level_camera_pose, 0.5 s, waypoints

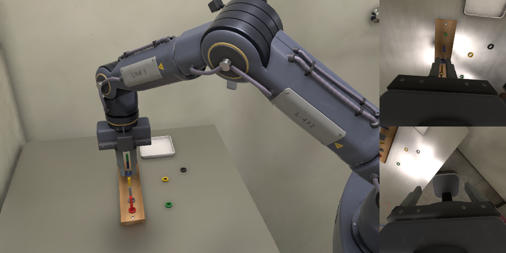R 125 323 795, 0 100 0, 56 0 83, 110. L -141 510 688, 0 100 0, 98 0 19, 15. Camera 1411, 0 50 87, 100 0 0
R531581449500600500556500583110 L465627422500600500598500519015

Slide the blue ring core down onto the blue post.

L464622428500600500598500519009
